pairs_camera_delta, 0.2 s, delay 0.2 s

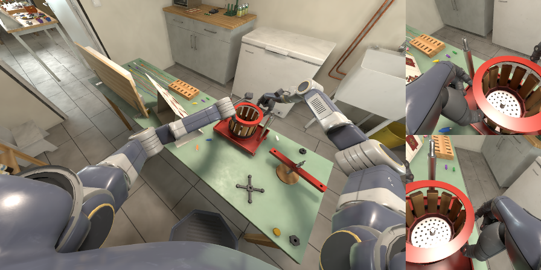R 317 -134 736, -24 62 75, -26 -78 56, 33, tips 15 14 124, 15 80 125, 6 44 74, -10 40 66, -22 39 60. L 159 -104 713, 47 42 78, 25 78 -57, 32, tips 10 -15 124, 13 -80 125, 6 -44 73, -10 -41 64, -22 -39 58. Base. Camera 1470, 0 -58 -81

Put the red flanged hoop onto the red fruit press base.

R: position x=-6 y=+11 z=+14 rotation rx=-0.1 ry=-0.5 rz=-0.2 grip=-15 thumb thumb_x=+5 thumb_y=+3 thumb_z=+0 index index_x=+2 index_y=-4 index_z=+0 middle middle_x=+0 middle_y=+0 middle_z=+0 ring ring_x=+0 ring_y=+0 ring_z=+0 little little_x=+0 little_y=+0 little_z=+0 | L: position x=+4 y=+11 z=+13 rotation rx=+0.3 ry=+0.6 rz=+0.0 grip=-2 thumb thumb_x=+5 thumb_y=-1 thumb_z=+0 index index_x=+1 index_y=+2 index_z=+0 middle middle_x=+0 middle_y=+0 middle_z=+0 ring ring_x=+0 ring_y=+0 ring_z=+0 little little_x=+0 little_y=+0 little_z=+0 | base forward=+0 left=+0 turn_left=+0.0
